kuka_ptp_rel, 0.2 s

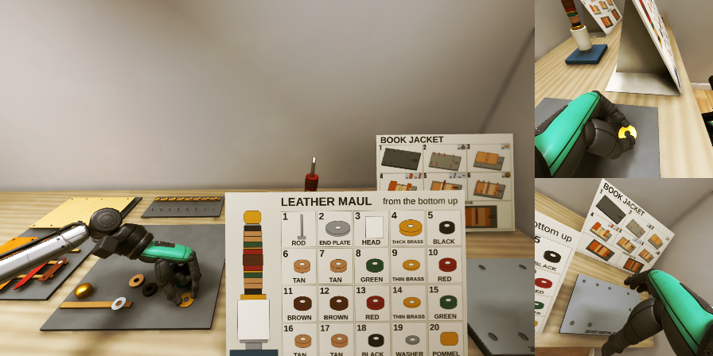R joints 88 110 -54 128 -92 78 -144, 379 -425 251, 0 0 -100, 97 -26 0, 96, tips 15 -12 123, 21 106 124, 4 106 125, -13 107 122, -28 104 102. L joints 47 69 -49 104 114 -67 -28, 410 206 23, -40 -25 -88, -54 84 1, 6, tips 16 -31 125, 16 -62 126, 6 -43 74, -10 -40 66, -21 -39 60. Torso joints 228. Base. Camera 158 6 464, 87 6 -49, 7 -100 -1

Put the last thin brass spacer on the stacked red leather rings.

L: GRIP(0.0)
L: SET_thumb({thumb_x -0.7, thumb_y -3.7, thumb_z 0.1})
L: SET_index({index_x -0.3, index_y 4.3, index_z -0.7})
